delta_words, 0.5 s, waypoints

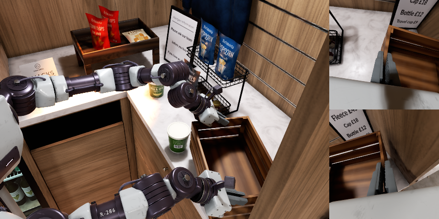R 224 689 399, 86 50 13, 14 0 -99, 8. L 228 694 710, 76 64 11, 14 0 -99, 8. Camera 868, 0 66 75, 100 0 0

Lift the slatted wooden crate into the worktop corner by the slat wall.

R right 3 down 51 near 5 ccw 3 close 8 L left 14 down 50 near 4 ccw 2 close 7
